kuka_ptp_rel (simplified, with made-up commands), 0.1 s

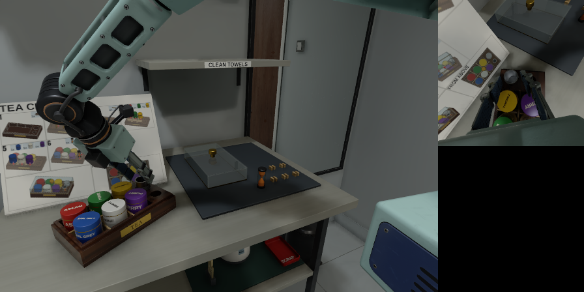R joints -44 68 16 64 120 -62 119, 554 415 93, 49 -31 -81, -54 -84 0, 50. Torso joints 436. Camera -45 353 393, 90 -24 -36, -26 -97 0

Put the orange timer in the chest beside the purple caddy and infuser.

PTP_REL {A1 0.93, A2 -3.12, A3 -0.10, A4 5.07, A5 -1.37, A6 2.48, A7 0.07}
